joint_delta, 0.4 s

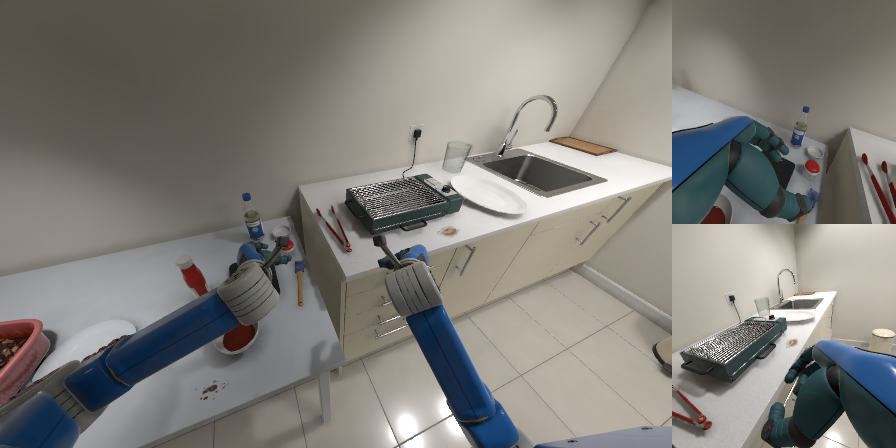R joints 12 13 -20 133 -24 -96 98, 545 -168 1052, 68 31 -67, 42 -91 1, 18, tips 17 23 107, 17 70 108, 6 43 74. L joints 32 41 -42 132 -4 -99 134, 560 130 1062, 68 -40 -61, -50 -86 0, 59, tips 15 -10 125, 21 -84 126, 4 -84 125. Torso joints 676. Base. Head -3 38. Camera 138 -1 1479, 79 -4 -61, -5 -100 0

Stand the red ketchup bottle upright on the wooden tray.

R499501503500503502500501t500500500i500500500m499500500 L502497498499499498499501t500500500i500500500m500500500 B492531498
